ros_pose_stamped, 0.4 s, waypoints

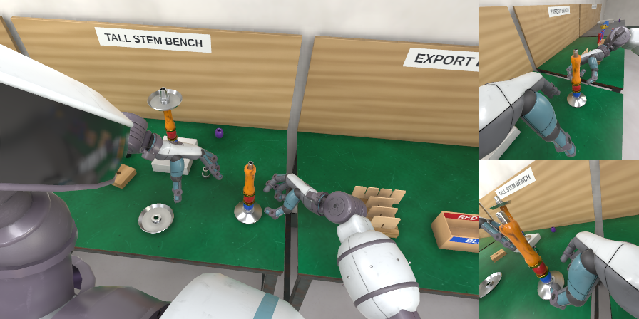R 624 -76 73, -28 71 -64, 93 37 0, 37, tips 22 18 143, 22 98 144, 9 54 93. L 550 118 140, -16 -34 -92, -89 46 -1, 119, tips 22 12 152, 33 -126 155, 9 -129 154. Base. Camera 56 -215 865, 64 26 -73, 39 -92 1
right_pose: {position: {x: 0.6245, y: -0.0757, z: 0.0726}, orientation: {x: -0.510, y: -0.749, z: -0.237, w: 0.351}}
right_gripper: {position: 0.0374}
right_thumb: {thumb_x: 0.0224, thumb_y: 0.0183, thumb_z: 0.1427}
right_index: {index_x: 0.0224, index_y: 0.0983, index_z: 0.1441}
right_middle: {middle_x: 0.0088, middle_y: 0.0541, middle_z: 0.0926}
left_pose: {position: {x: 0.5495, y: 0.1182, z: 0.1396}, orientation: {x: 0.508, y: -0.839, z: 0.106, w: 0.162}}
left_gripper: {position: 0.1190}
left_thumb: {thumb_x: 0.0217, thumb_y: 0.0120, thumb_z: 0.1524}
left_index: {index_x: 0.0332, index_y: -0.1257, index_z: 0.1550}
left_middle: {middle_x: 0.0092, middle_y: -0.1289, middle_z: 0.1544}
base: {forward: 0.0000, left: 0.0000, turn_left: 0.000}

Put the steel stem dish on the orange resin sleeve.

right_pose: {position: {x: 0.6244, y: -0.0756, z: 0.0724}, orientation: {x: -0.510, y: -0.749, z: -0.236, w: 0.351}}
right_gripper: {position: 0.0376}
right_thumb: {thumb_x: 0.0221, thumb_y: 0.0181, thumb_z: 0.1427}
right_index: {index_x: 0.0222, index_y: 0.0982, index_z: 0.1442}
right_middle: {middle_x: 0.0088, middle_y: 0.0541, middle_z: 0.0923}
left_pose: {position: {x: 0.4629, y: 0.2339, z: 0.0613}, orientation: {x: 0.391, y: -0.921, z: 0.002, w: -0.001}}
left_thumb: {thumb_x: 0.0218, thumb_y: 0.0119, thumb_z: 0.1523}
left_index: {index_x: 0.0333, index_y: -0.1283, index_z: 0.1541}
left_middle: {middle_x: 0.0093, middle_y: -0.1291, middle_z: 0.1544}
base: {forward: 0.0000, left: -0.0002, turn_left: 0.000}
